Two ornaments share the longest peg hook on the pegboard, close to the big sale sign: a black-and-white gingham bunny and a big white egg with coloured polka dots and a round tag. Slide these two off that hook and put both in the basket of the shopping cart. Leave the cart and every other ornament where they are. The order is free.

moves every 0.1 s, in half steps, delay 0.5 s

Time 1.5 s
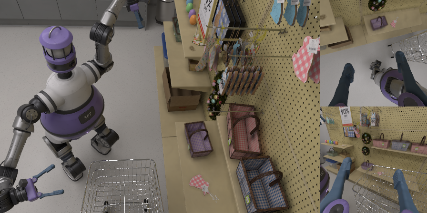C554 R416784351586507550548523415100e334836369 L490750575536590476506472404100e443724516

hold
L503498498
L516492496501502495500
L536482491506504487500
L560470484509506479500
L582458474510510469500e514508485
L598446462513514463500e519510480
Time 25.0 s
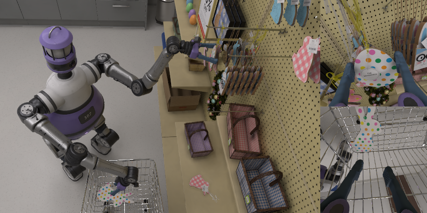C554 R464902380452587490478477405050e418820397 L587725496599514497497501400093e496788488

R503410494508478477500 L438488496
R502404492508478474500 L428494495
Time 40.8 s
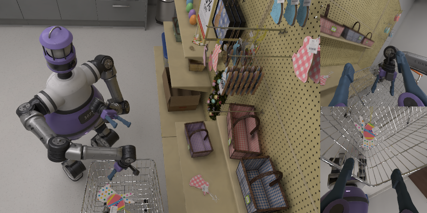C554 R470848385470595493433474430093e408782385 L476803432575487435445432451100e462873510

hold
hold
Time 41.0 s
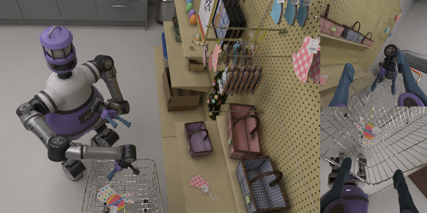C554 R470847385470595493433474430100e408782385 L476803432575487435445432451100e462873510

hold
hold
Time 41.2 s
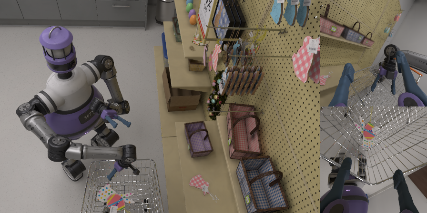C554 R470847385470595493433474430100e408782385 L476803432575487435445432451100e462873510

hold
hold
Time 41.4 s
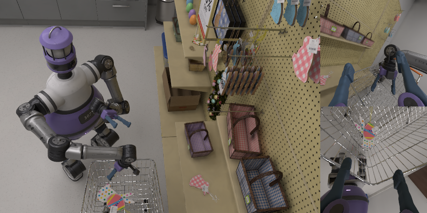C554 R470847385470595493433474430100e408782385 L476803432575487435445432451100e462873510

hold
hold
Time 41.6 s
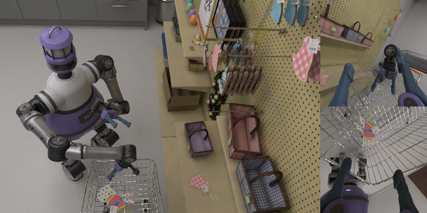C554 R470847385470595493433474430100e408782385 L476803432575487435445432451100e462873510

done
